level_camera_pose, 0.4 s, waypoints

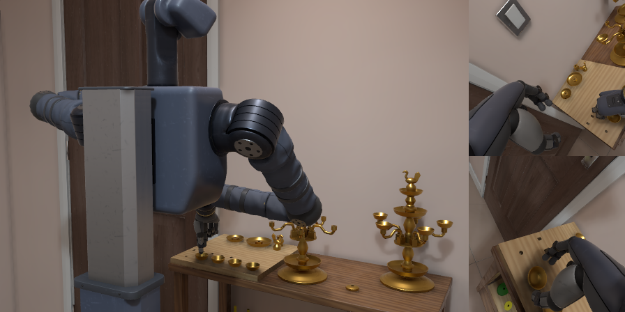R -104 466 1503, 0 100 0, -3 0 100, 55, tips 15 12 124, 24 82 126, 6 82 125, -10 41 67, -21 39 60. L -176 186 1587, 0 100 0, -84 0 -54, 47, tips 15 -16 124, 24 -78 126, 7 -77 125, -10 -40 66, -22 -39 59. Base. Camera 529, 0 12 99, 100 0 0
R474617626500600500497500600055t500500500i500500500m500500500r500500500l500500500 L456546647500600500416500446047t500500500i500500500m500500500r500500500l500500500 B500500500

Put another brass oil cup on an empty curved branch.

R474622626500600500497500600055t500501500m500499500 Lr500501499
